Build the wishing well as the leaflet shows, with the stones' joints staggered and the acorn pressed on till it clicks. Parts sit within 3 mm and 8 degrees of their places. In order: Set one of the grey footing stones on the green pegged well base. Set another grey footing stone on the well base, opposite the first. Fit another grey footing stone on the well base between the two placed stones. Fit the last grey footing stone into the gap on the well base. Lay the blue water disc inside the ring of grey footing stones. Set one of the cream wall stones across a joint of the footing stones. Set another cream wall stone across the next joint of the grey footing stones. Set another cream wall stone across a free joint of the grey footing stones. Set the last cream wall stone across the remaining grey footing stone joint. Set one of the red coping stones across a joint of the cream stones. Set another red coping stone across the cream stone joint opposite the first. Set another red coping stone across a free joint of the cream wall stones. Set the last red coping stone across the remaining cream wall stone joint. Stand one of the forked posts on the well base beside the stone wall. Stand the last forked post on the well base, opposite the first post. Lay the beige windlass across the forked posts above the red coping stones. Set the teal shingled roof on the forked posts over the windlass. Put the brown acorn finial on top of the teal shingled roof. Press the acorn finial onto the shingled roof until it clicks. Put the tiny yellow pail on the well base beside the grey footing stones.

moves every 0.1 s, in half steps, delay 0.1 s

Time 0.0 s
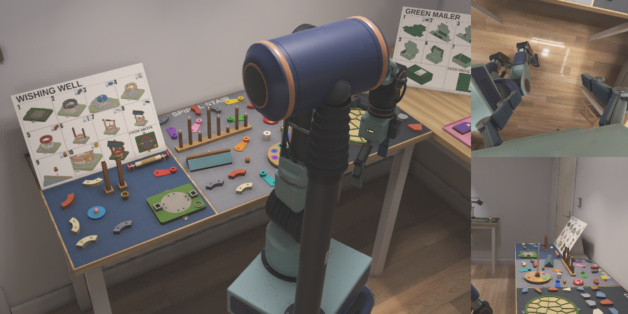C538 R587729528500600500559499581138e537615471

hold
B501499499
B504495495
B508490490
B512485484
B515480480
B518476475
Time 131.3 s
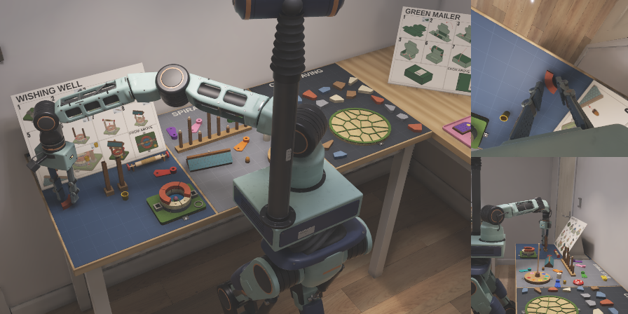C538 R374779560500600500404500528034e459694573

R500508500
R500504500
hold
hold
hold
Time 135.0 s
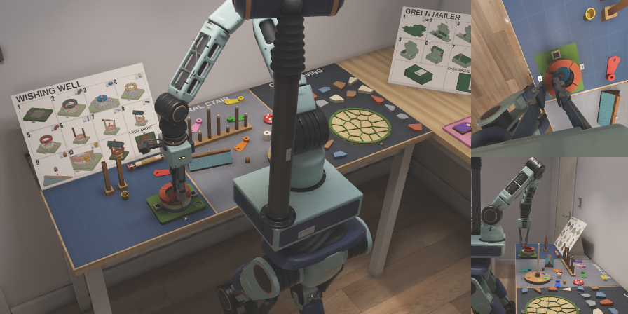C538 R460766550500600500453500588020e511637590

R500516503e488512507
R500520503e485512503
R500518500
R499514498
R500510500
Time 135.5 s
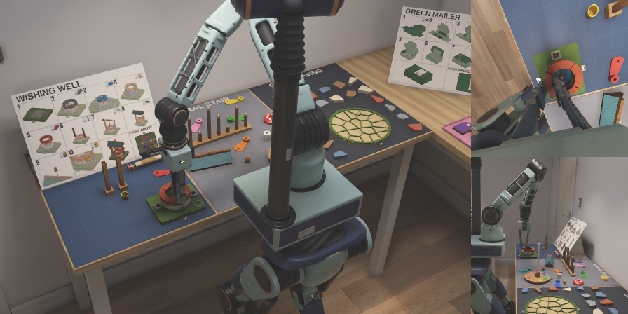C538 R460770551500600500453500589020e508639591

R500508500
R500508500
R500506500
hold
hold
R500502500502500499510
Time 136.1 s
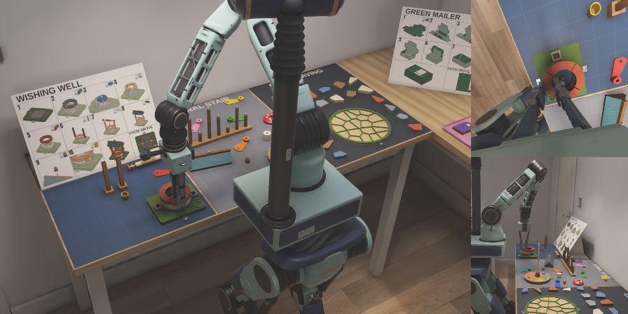C538 R460772550500600500453500588020e506640591

R500502500502500499506
R500502500500500500500
hold
hold
hold
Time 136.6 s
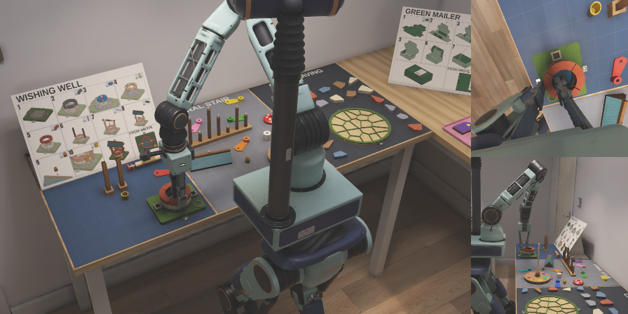C538 R460772551500600500453500588026e506640591

R500488500
R498474501
R491456504
R474444509500498500504
R445446520e509506513
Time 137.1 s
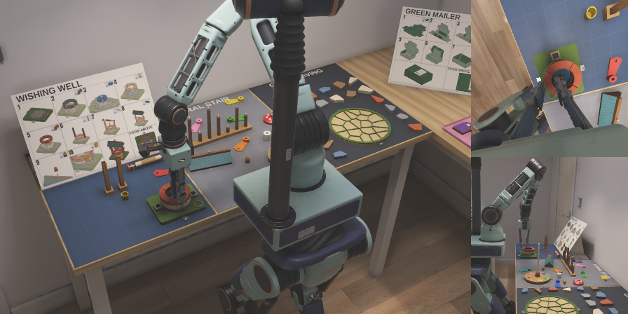C538 R459767551500600500453500588026e510638590

R420458527e484524522
R407464532
R407464532
R409464532
R408466533501498502500
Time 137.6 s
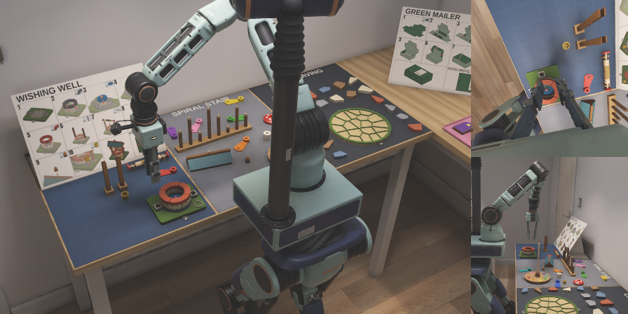C538 R439754558501600500453501588030e506642594

R406468534e454536504
R407472532
R409476532
R414482529501498502500
R431500524
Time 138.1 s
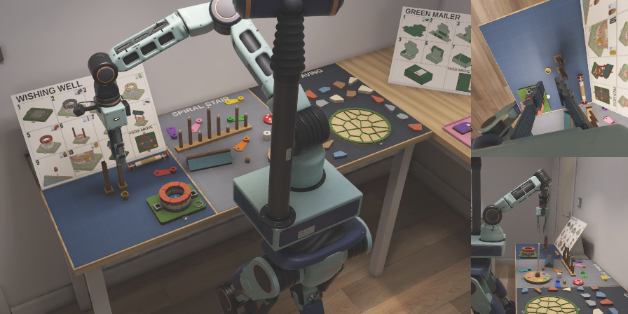C538 R414746568501600500452501588030e493652594

R455522516
R476526508
R491520502
R498510501
hold
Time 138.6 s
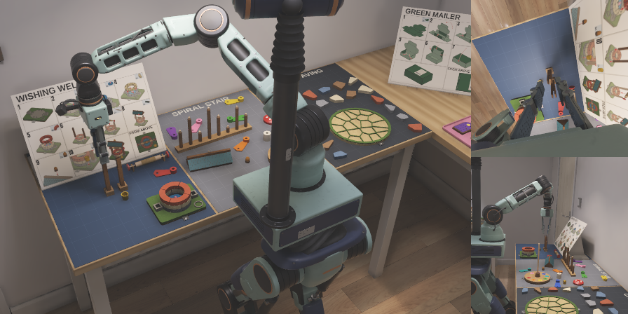C538 R402749571501600500451500587030e484659592

hold
hold
hold
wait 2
R500512500
R500526500500502500500
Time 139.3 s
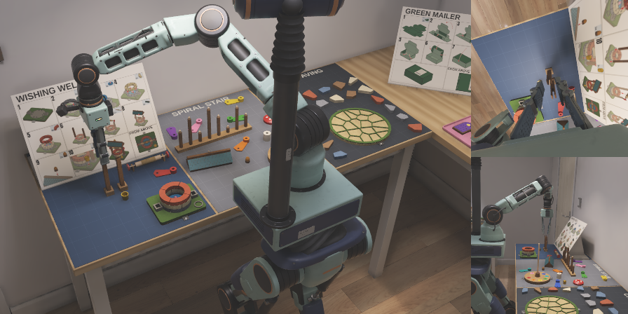C538 R402750572500600500451500587030e485659592

R500546500e493524510
R499558498
R500556500
R500548500
R500534500
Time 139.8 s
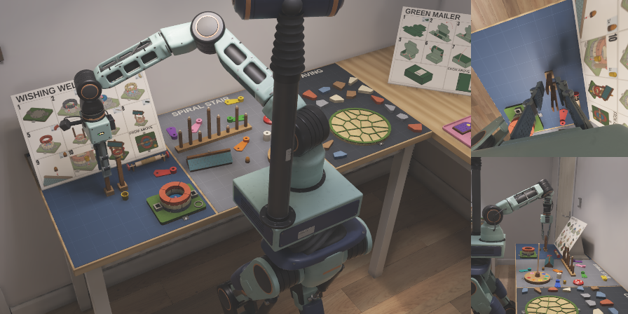C538 R402763572500600500452500588030e482665594

R500522500500500500470
R500510500
R500504500
hold
hold
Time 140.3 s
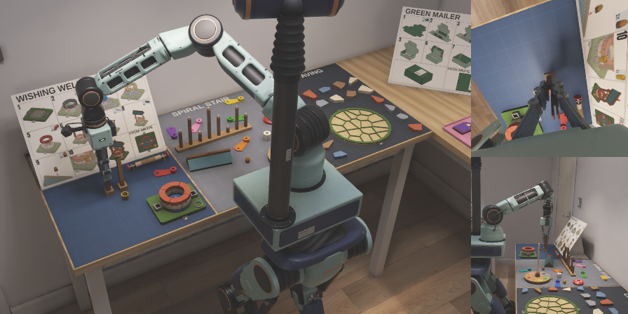C538 R402767572500600500452500588014e481667594

hold
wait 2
R500490500
R500476500
R502456499
R505440496
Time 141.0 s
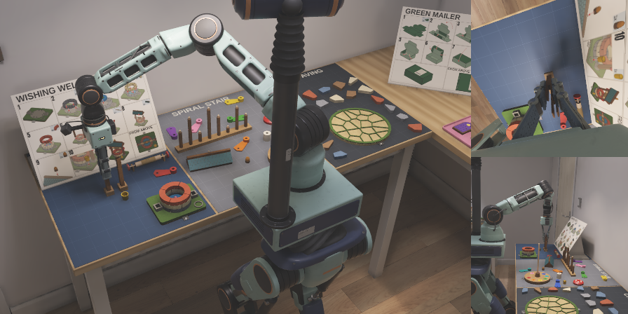C538 R402765572500600500452500588013e482666594

R523428488e528462501
R546428478
R572454467
R591486455
R599504449499498498500
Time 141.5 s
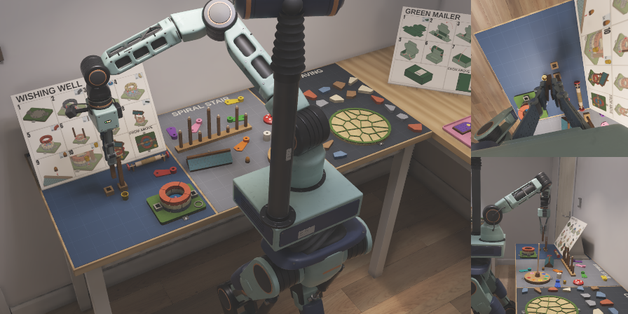C538 R412748567499600501452499588013e491653594

R600506451e555456497
R599510452e551462495
R591516455e541466492
R565532467e518484494
R536546481e494504499
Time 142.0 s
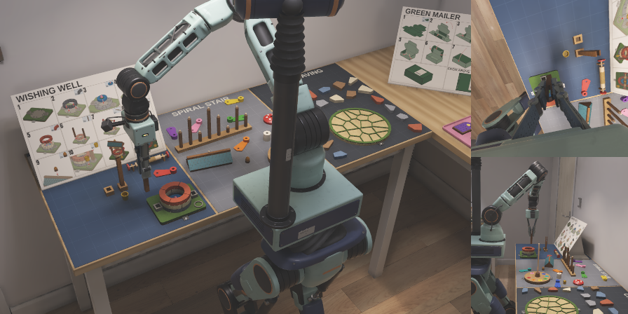C538 R438751553499600501451499587013e506640591

R514544492e485512503
R503528498e486510505
hold
R498504501
hold
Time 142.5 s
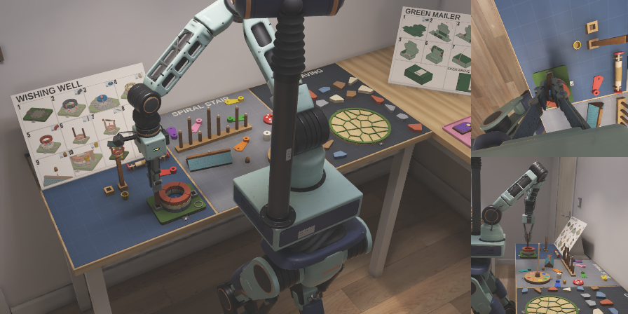C538 R443759551500600500451500587013e504642592

hold
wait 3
R500504500
R498508501
R498510501
R500510500
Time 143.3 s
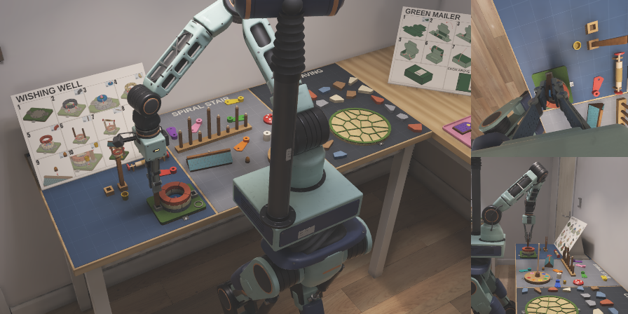C538 R443761551500600500451500587013e503642592

R500510500
R500508500
hold
hold
hold
R500506500
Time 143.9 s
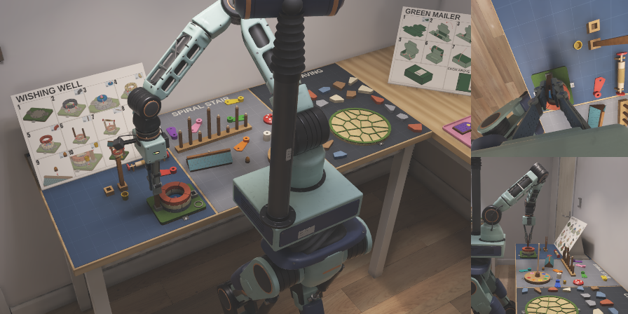C538 R443762551501600500451500587013e502643592

R500514500
R500518500
R500516500
R500512500
R500508500
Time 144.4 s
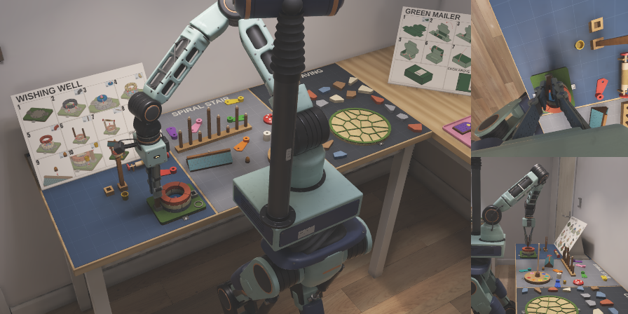C538 R443766551500600500451500587013e500644592

R500506500
hold
hold
R500502500500500500511
hold
hold
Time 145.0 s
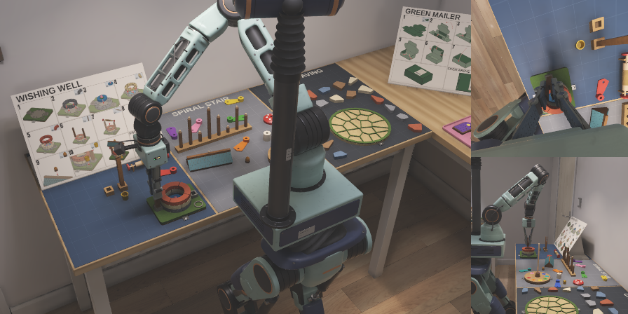C538 R443767551500600500451500587014e500645592

hold
hold
hold
hold
R500488500
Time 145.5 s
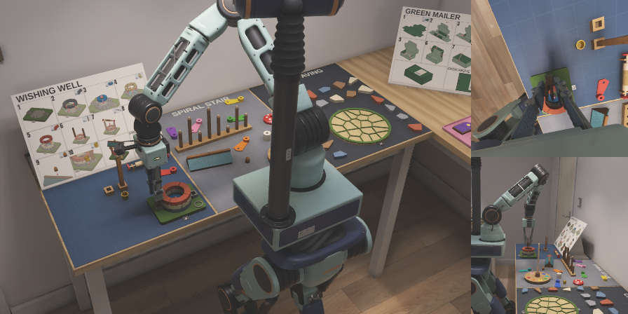C538 R443767551500600500451500587024e500645592

R500474500
R500452500e526482498
R498434501e535478497
R492418509e539474496
R480416517500498500506e532480496
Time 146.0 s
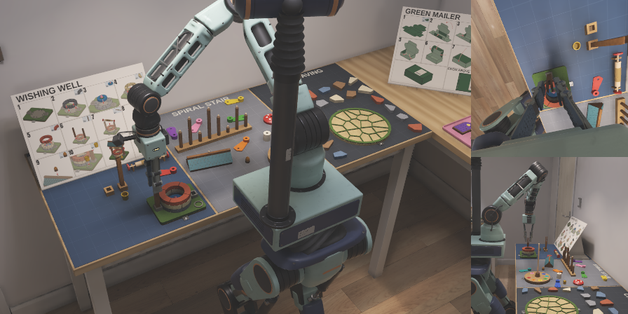C538 R443757551500600500451500587024e505641591

R456440538e506504508
R432472555e477528519
R420492567e459542522
R419496565500498500500
R422498563
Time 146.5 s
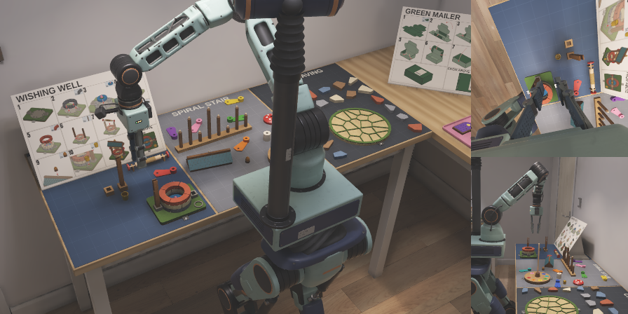C538 R429744563500600500450500587030e505644594

R428502561
R446516545
R463528530501498502500
R481528514
R495522506
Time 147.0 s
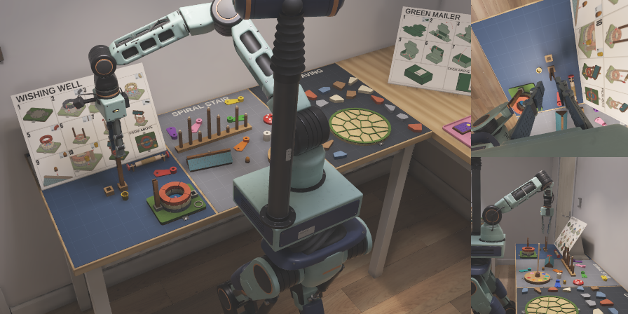C538 R413747576501600500449501586030e494654597

R500510500
hold
hold
R500500500
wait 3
R500512500500504500500e498510507
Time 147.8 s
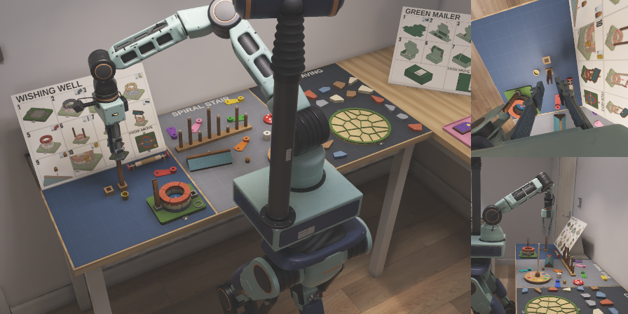C538 R412750577500600500449500586030e494655597

R500526500500506500500
R500546500500506500500
R500558500
R500560500
R500550500
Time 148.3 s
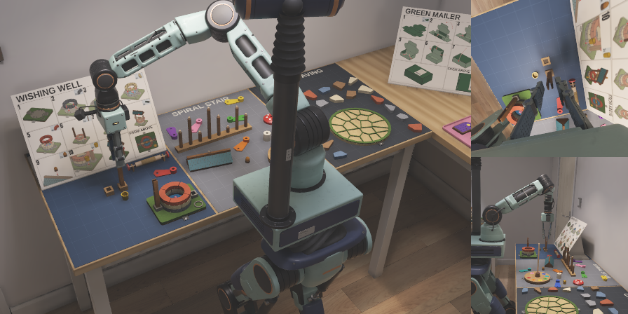C538 R412758577500600500452500588030e491659599

R500534500
R500520500500500500470
R500510500
hold
hold
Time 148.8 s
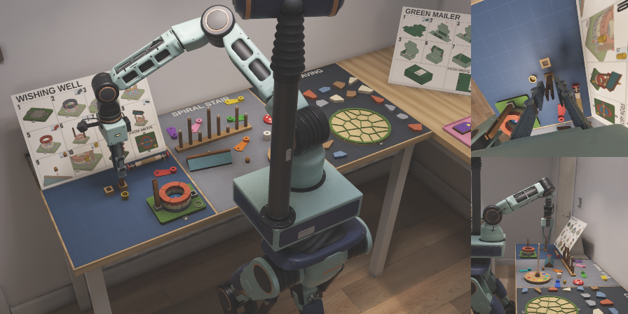C538 R412767577500600500452500588022e489662599

R500500500
hold
hold
hold
R500490500
R500478500
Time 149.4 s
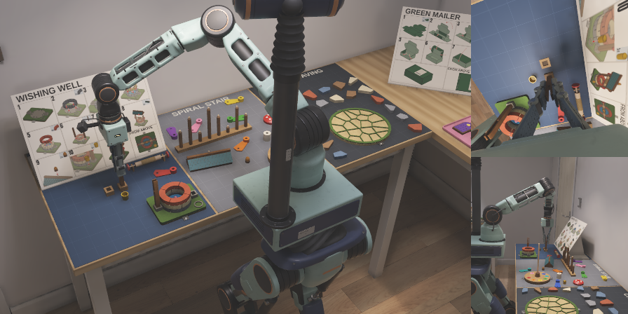C538 R412767577500600500452500588013e489662599

R504460499e514484502
R513450498
R541452492
R572460487
R593466484
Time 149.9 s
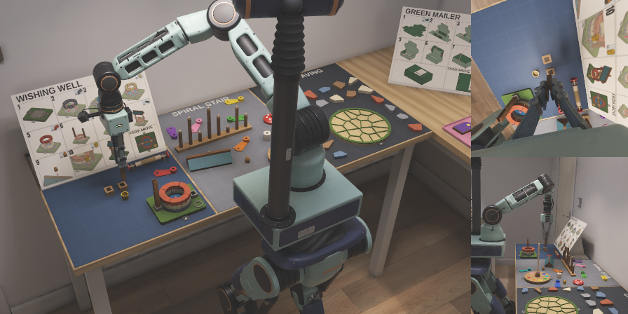C538 R416757576500600500452500588013e495656599

R600476481e577448500
R602484480e578454497
R603488481e578454492
R605492480e577456486
R602498480e574460483
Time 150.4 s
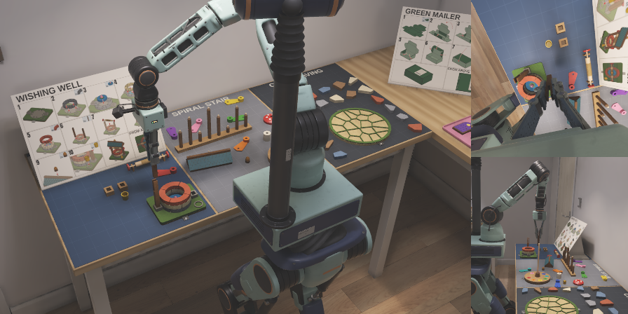C538 R443751571499600501452499588013e516641598

R597504480e570466481
R589512482e560474483
R560528488e528490494
R531542495
R510540497499498498500
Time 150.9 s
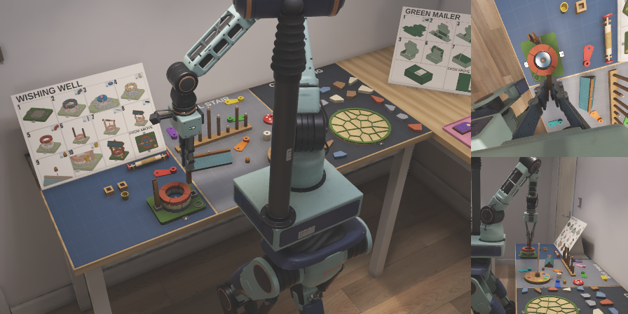C538 R467753566500600500452499588013e532632593

R502526499
R500512500
hold
hold
hold
hold
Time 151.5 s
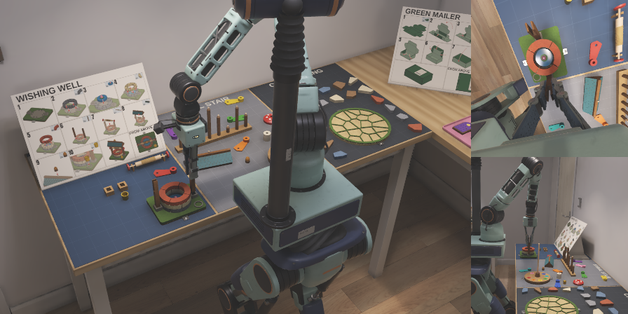C538 R468760565500600500451500587013e529634594

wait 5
R500504500
R500510500
R500510500
R500510500
R500508500
R500506500
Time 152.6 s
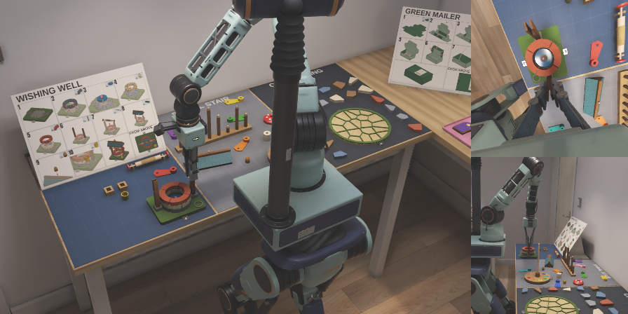C538 R468762565500600500451500587013e527634594

R500504500
hold
hold
hold
R500506500
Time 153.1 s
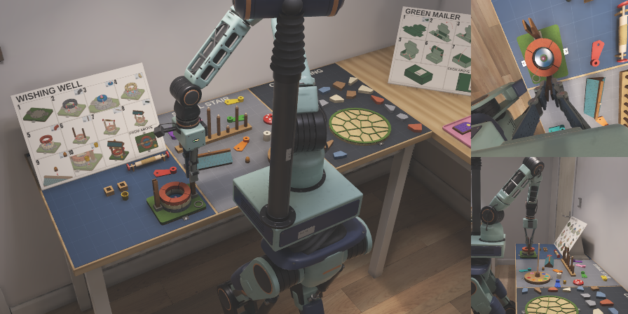C538 R468763565501600500451501587013e527635595

R500512500
R500516500
R500516500
R500514500
R500510500
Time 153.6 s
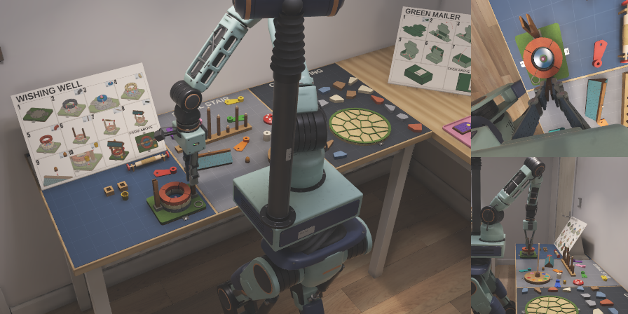C538 R468766565500600500451500587013e524636595

hold
hold
R498502501500500500511
hold
hold
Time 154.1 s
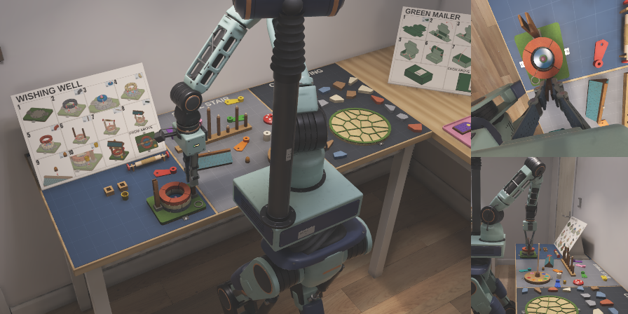C538 R468767565500600500451500587016e523636595

hold
hold
hold
R502490499
R502476499
R500454500e536484491
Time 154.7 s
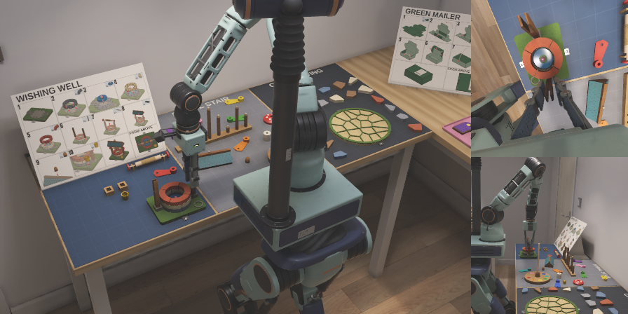C538 R468766565500600500451500587024e524636595

R498434501e549482489
R493418508e555482487
R483418517500500500508e545488494
R460452540e508508514
R440492560e469528533
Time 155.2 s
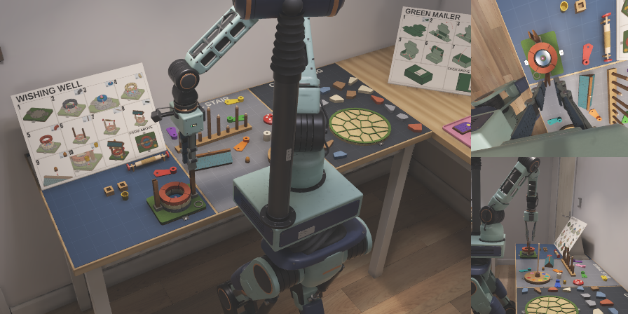C538 R466749567500600501451499587024e536631592

R428518571e451542541
R429528572e446546542
R431534568e447550539
R431538568e446552538
R431540568e448554534
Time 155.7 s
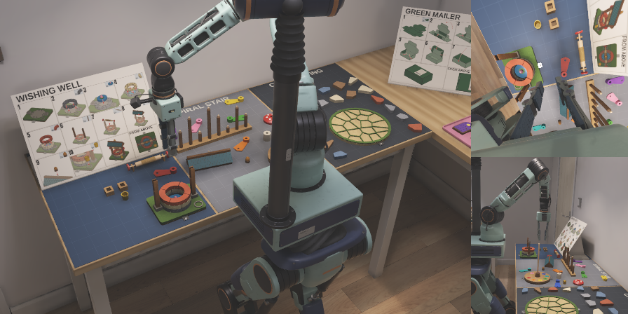C538 R449752585501600500451501587032e524642602

R434538569501502502500
R436538565
R441538558
R455544543
R473544525
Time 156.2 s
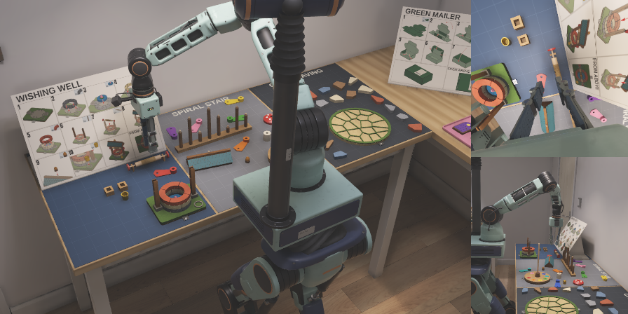C538 R432762603501600499452501588032e511657610

R487536512e487526509
R495522504
R500510503
hold
hold
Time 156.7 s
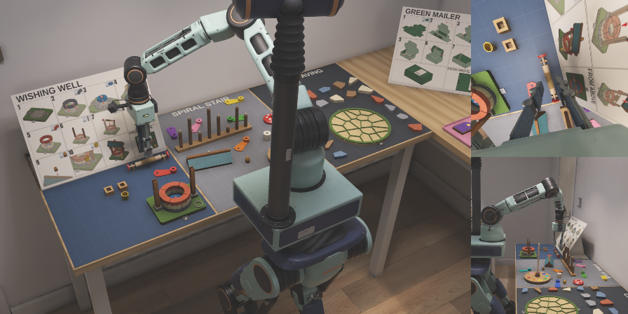C538 R428770606500600500452500588032e507663612

R500500500
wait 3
R502512499500498500500
R503524498
R503536498
R503540500
